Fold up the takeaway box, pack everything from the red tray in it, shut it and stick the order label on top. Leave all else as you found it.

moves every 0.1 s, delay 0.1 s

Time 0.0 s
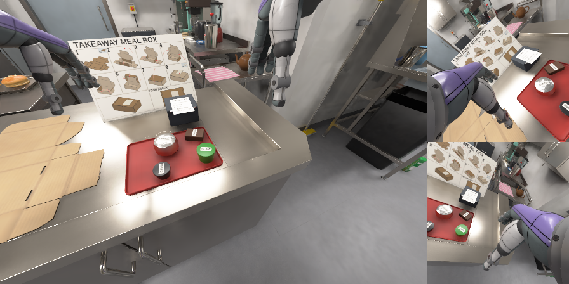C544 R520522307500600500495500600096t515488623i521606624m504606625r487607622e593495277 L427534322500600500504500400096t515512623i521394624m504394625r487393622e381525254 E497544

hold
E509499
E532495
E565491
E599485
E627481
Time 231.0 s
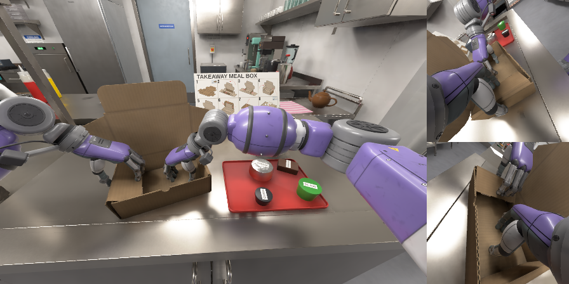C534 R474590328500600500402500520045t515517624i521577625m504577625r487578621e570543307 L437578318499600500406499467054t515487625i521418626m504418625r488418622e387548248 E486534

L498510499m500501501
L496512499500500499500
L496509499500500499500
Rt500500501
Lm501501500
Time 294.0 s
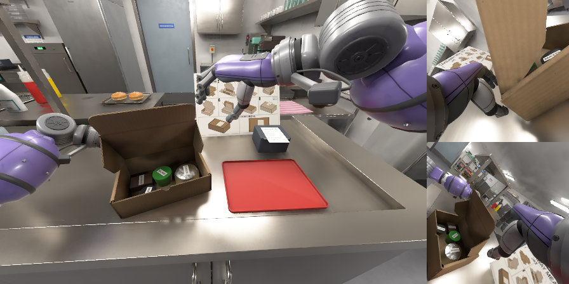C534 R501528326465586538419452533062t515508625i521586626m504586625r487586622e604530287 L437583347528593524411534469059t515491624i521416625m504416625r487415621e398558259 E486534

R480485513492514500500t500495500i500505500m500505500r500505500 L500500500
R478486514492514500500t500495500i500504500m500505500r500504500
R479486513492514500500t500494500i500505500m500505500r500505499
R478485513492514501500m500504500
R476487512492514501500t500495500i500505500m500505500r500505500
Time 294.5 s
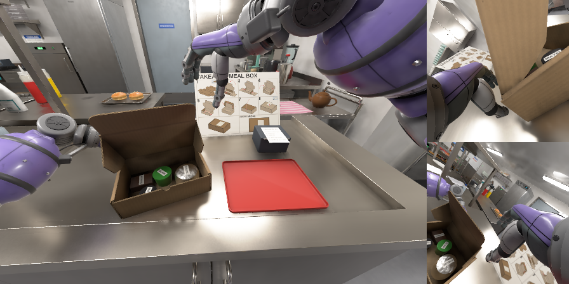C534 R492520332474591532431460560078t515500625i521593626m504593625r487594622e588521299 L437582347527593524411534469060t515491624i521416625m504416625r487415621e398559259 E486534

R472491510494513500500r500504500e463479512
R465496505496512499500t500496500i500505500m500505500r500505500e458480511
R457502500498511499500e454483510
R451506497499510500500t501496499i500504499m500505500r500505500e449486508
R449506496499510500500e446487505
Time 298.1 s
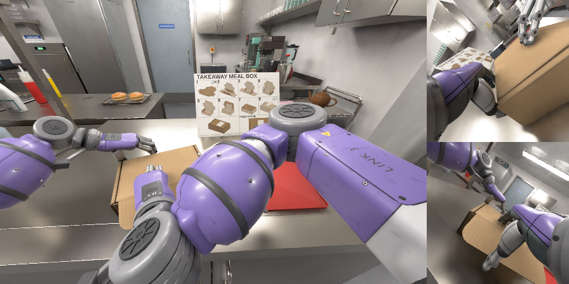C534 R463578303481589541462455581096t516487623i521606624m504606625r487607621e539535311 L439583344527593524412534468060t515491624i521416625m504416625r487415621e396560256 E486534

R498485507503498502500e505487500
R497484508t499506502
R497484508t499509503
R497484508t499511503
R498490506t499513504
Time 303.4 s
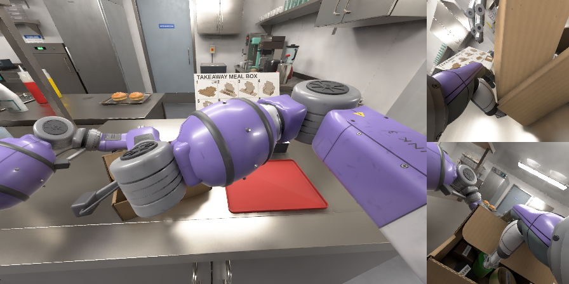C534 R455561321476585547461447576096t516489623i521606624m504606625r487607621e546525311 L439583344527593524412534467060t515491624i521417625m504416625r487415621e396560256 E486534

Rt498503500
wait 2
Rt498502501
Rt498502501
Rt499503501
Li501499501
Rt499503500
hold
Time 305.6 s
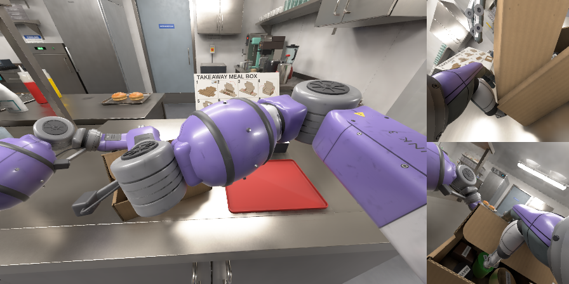C534 R456561321476585547461447575096t515490623i521606624m504606625r487607621e546525311 L439583344527593524412534468060t515491624i521415626m504416625r487415621e396560256 E486534

Rt499502501
hold
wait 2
Rt499502500
Li501500499
hold
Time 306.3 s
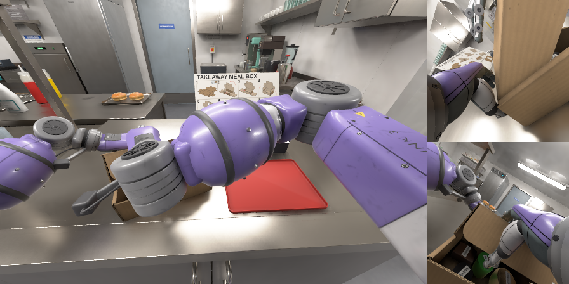C534 R456561321476585547461447575096t515490623i521606624m504606625r487607621e546525311 L439583344527593524412534467060t515491624i521416626m504416625r487415621e396560256 E486534

hold
Rt500501500
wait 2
Li501499501
R499501504501500500500
R496501512503500502500
R498500509504499502500t499508503i500492501m500495500r500495500
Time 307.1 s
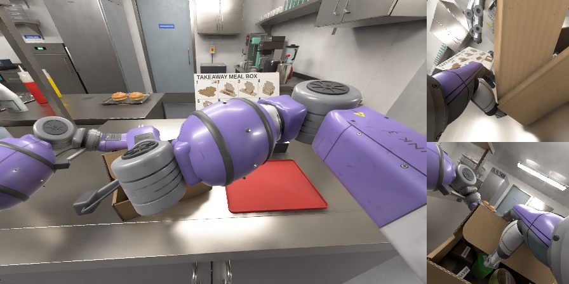C534 R455561322475584548461446575096t516491622i521606624m504606625r487607621e546525311 L439583344527593524412534467060t515491624i521415626m504416625r487415621e396560256 E486534

R507495488t499507502e501496499
R515489468m500494500r500495500e500489499
R517485463m500499500r500494500
R514485469t500511501i500495501m500498500r500493500 Li500501500
R510485476498500499500t501527500i499485501m500492500r500494500
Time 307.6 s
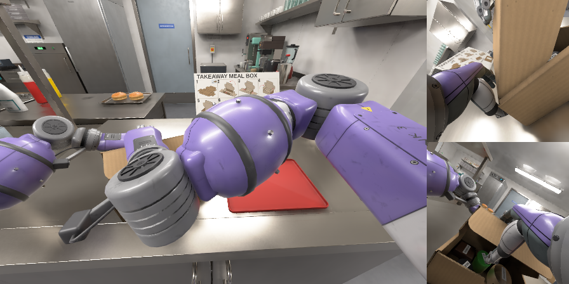C534 R459556314474582550462443573087t515497624i521598625m504600625r487600622e546523310 L439582343527593524412534468060t515491624i522415626m504416625r487415621e396560256 E486534

R507488484494500497500t502541496i499476501m500487500
R502491494489500494500t501531495i499481500r500497500
R499493502486501492500t499479499i500505499m500501500r500499500e503489498
R497495506484500491500t498468499i501506498
R497496507483500491500t499465498i501509498r500501500
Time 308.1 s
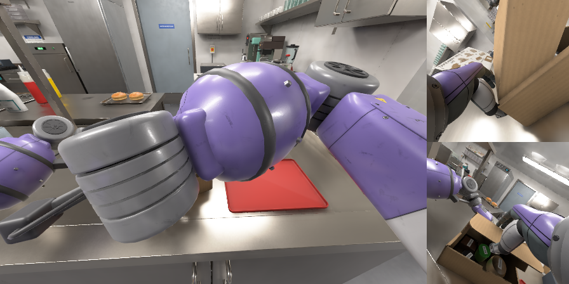C534 R462550307479589540459455579050t516523624i520587626m504589625r487593621e546518310 L439582344527593525412534468060t515491624i521416626m504416625r487415621e396560256 E486534

R497494506483500491500t500490499i500504499 Li501499500
R498495504486500493500t500503500i500500501 Li500499499
R498497502t500507501
R500499501498500499500t500504501
Ri500499500 Li501499500
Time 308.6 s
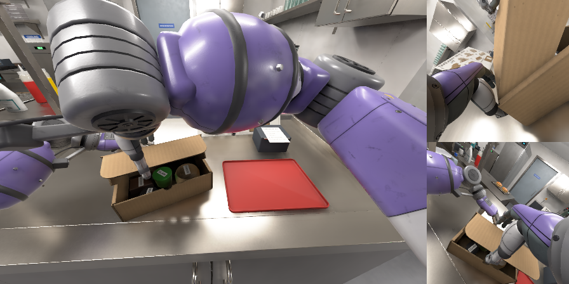C534 R461549308491598516455482587080t515499624i521594626m504593625r487594622e546516309 L439582343527593524412534468060t515491624i521416625m504416625r487415621e396560256 E486534

hold
R501498498503500501500 L500500500
R503492493508499504500
R504489492508498505500m500499500r500499500
R502492497500499501500t500506500i500497500m500498500 Li500500501
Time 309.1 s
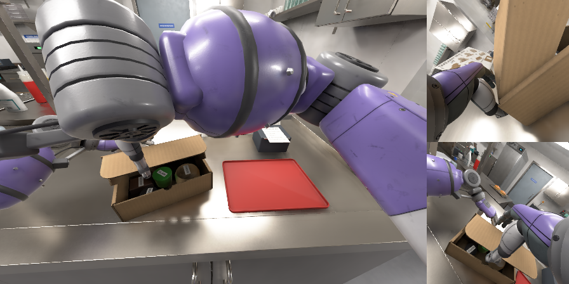C534 R462546307488597522455475585078t515500625i521593626m504593625r487594622e546515309 L439582343527593524412534468060t515491624i521415625m504416625r487415621e396560256 E486534

R498497504492500496500t500499500i500501500m500499500
R496500508487500492500t500506500i500496500m500498500
R495502510485500492500t500500499i500499500m500499500r500499500e493497499
R494506512484500492500e493500500
R494510512488500494500t500499500i500499500r500498500e491506501
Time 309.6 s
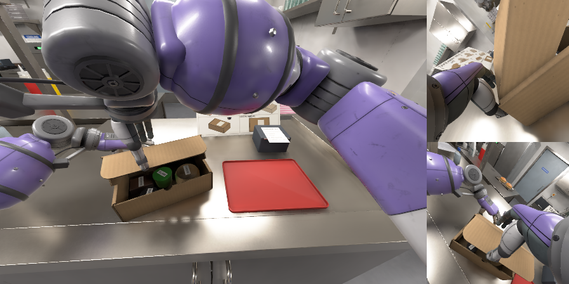C534 R461546309497600505453494588072t515504624i521591626m504591625r487593621e545515309 L439582344527593524412534468060t515491624i521415626m504416625r487415621e396560256 E486534

R496515510496500498500i500499500e496510502
R497517507505500502500
R499519505512500506500 Li500501499
R498520505514500507500
R498521507511500507500t500502500
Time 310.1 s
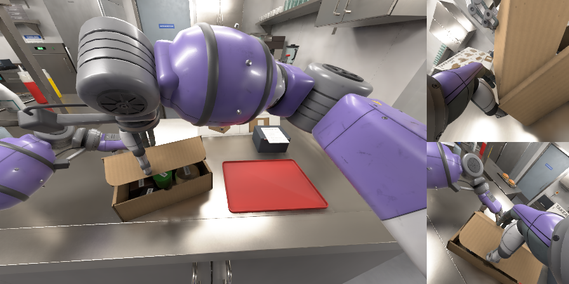C534 R459554314496600508453491588074t515502624i521590626m504591625r488591621e544519310 L439583344527593524412534468060t515491624i521416625m504416625r487415621e396560256 E486534

R497519507507500505500
R498510504504500502500t500503500
Li501499500
Rt500504500
R500501501
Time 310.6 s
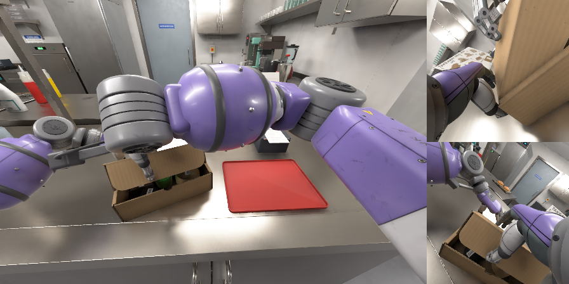C534 R458560316491598517454481587074t515501624i521590626m504591625r488591621e546524311 L439583344527593524412534468060t515491624i521416625m504416625r487415621e396560256 E486534

R499504502499500500500t500505501m500499500r500497500
R498510505498500499500t500503501r500499500 Li500499501
R498516504t500503500m500499500
R500519500502500501500t500504500m500499500
R502516496505500503500t500505500i500498500r500497500e504507501
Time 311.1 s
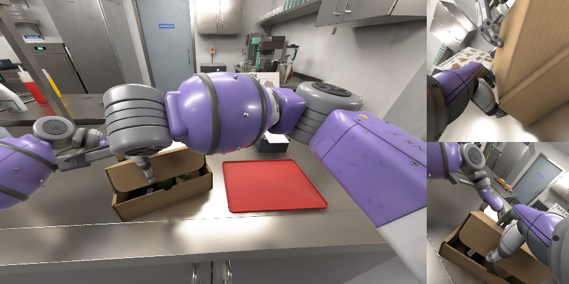C534 R458564317492598515454483587075t515501624i521590625m504590625r488590622e546526311 L439583344527593524412534468060t515491624i521415626m504416625r487415621e396560256 E486534

R502511496t500510501i500496500m500498500r500495500
Rm500497500
Rt500508501
Ri500496500
Li500500499
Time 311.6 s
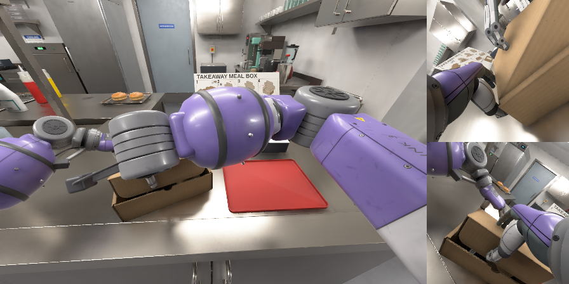C534 R458567316489597520454477586073t515503624i521590625m504591625r488586622e546528311 L439583344527593524412534468060t515491624i521415626m504416625r487415621e396560256 E486534

R501503499497500498500
R502504496493500496500
R502504494491500495500
R502503495i500496501m500495500
Rt500507500m500495500
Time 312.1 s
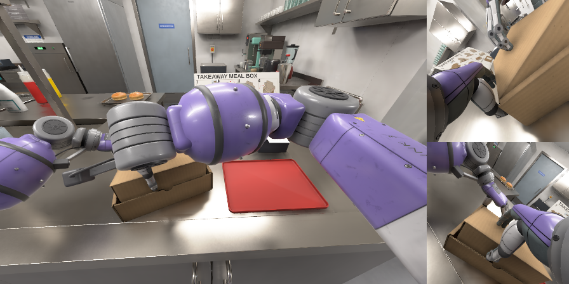C534 R459568315492599514454484587073t515503625i521590625m504592625r488585622e546528311 L439583343527593524412534468060t515491624i521416625m504416625r487415621e396560256 E486534

Rt500508500i500495500
Rt500508500i500494500m500494500
R501502497498500499500t500510500i500493500
R504504491495500497500t500511500i500492500m500493500r500499500
R506506486492500496500
R507507484490500495500t500505499m500493500r500497500
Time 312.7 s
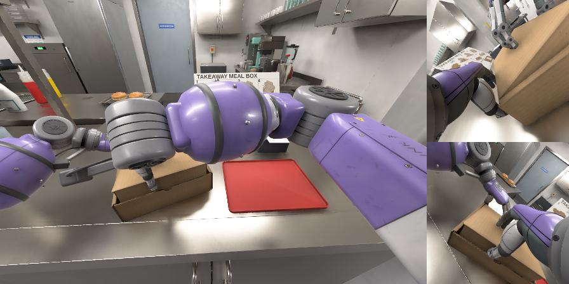C534 R460568313494599510453488588064t515510625i521588625m504590625r488585622e546528311 L439583343527593524412534468060t515491624i521415625m504416625r487415621e396560256 E486534

R507507484489500494500t500494499i500501500m500498500r500502500
R506507485489500493500t500489499i500506500m500503500r500506500
R505506487490500494500t500490500i500507500
Ri500505500m501503501
Ri500502500
